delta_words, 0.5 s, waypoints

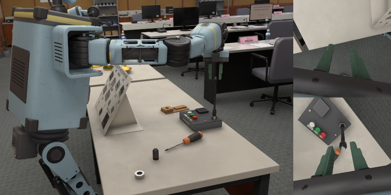R 301 355 1285, 0 100 0, 97 0 -25, 32. L -314 276 1799, 1 100 0, -21 1 -98, 34. Base. Camera 608, -1 33 94, 100 4 0

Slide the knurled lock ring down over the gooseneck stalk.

R left 70 down 7 near 65 tipnear 15 cw 21 tipleft 8 L right 0 B500500500
